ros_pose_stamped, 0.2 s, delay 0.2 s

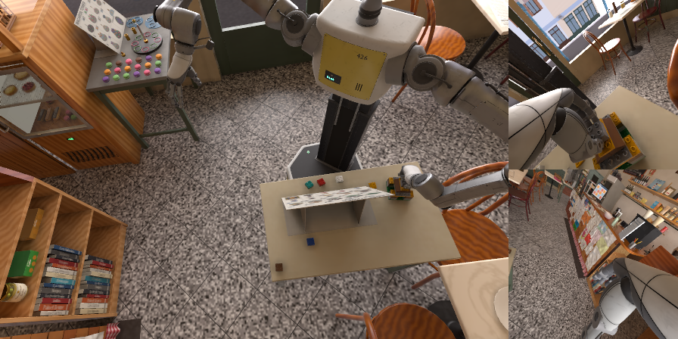R 502 -439 555, 0 0 -100, 100 0 0, 104, tips 9 -10 133, 25 112 135, 6 113 135, -11 113 131. L 151 395 104, 0 0 -100, 86 51 0, 26, tips 15 -29 134, 25 -70 135, 7 -71 134, -11 -47 60. Base. Camera 886 225 1268, -32 -34 -88, -58 81 -11
right_pose: {position: {x: 0.5025, y: -0.4395, z: 0.5550}, orientation: {x: -0.706, y: -0.708, z: -0.002, w: 0.000}}
right_gripper: {position: 0.1037}
right_thumb: {thumb_x: 0.0088, thumb_y: -0.0100, thumb_z: 0.1331}
right_index: {index_x: 0.0249, index_y: 0.1123, index_z: 0.1349}
right_middle: {middle_x: 0.0065, middle_y: 0.1127, middle_z: 0.1353}
right_ring: {ring_x: -0.0114, ring_y: 0.1131, ring_z: 0.1313}
left_pose: {position: {x: 0.1507, y: 0.3949, z: 0.1040}, orientation: {x: -0.497, y: -0.868, z: 0.001, w: 0.000}}
left_gripper: {position: 0.0255}
left_thumb: {thumb_x: 0.0150, thumb_y: -0.0288, thumb_z: 0.1335}
left_index: {index_x: 0.0251, index_y: -0.0705, index_z: 0.1349}
left_middle: {middle_x: 0.0070, middle_y: -0.0706, middle_z: 0.1344}
left_ring: {ring_x: -0.0109, ring_y: -0.0471, ring_z: 0.0600}
base: {forward: 0.0000, left: 0.0000, turn_left: 0.000}

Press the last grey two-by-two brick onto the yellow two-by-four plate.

right_pose: {position: {x: 0.5027, y: -0.4390, z: 0.5551}, orientation: {x: -0.706, y: -0.708, z: -0.001, w: 0.000}}
right_middle: {middle_x: 0.0065, middle_y: 0.1127, middle_z: 0.1354}
left_pose: {position: {x: 0.1513, y: 0.3958, z: 0.1035}, orientation: {x: -0.497, y: -0.868, z: 0.000, w: 0.000}}
left_gripper: {position: 0.0130}
left_thumb: {thumb_x: 0.0151, thumb_y: -0.0279, thumb_z: 0.1335}
left_index: {index_x: 0.0251, index_y: -0.0705, index_z: 0.1348}
left_middle: {middle_x: 0.0069, middle_y: -0.0706, middle_z: 0.1341}
left_ring: {ring_x: -0.0109, ring_y: -0.0465, ring_z: 0.0604}
base: {forward: 0.0001, left: 0.0001, turn_left: 0.000}
